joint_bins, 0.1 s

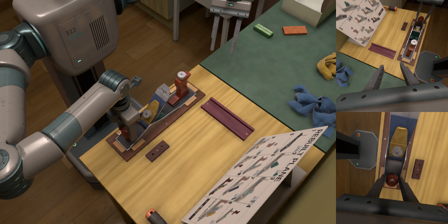R joints 96 32 -93 133 -87 87 11, 420 -101 59, 0 0 -100, 100 0 0, 51. L joints 114 81 -95 128 -69 73 -12, 470 323 192, 25 -44 -86, -87 -50 0, 58. Torso joints 634. Base. Camera 906 -346 959, -41 37 -83, 70 71 -3

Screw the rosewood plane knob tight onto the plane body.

128 128 128 128 128 128 86 102 128 128 128 128 128 128 128 116 128 128 128 128
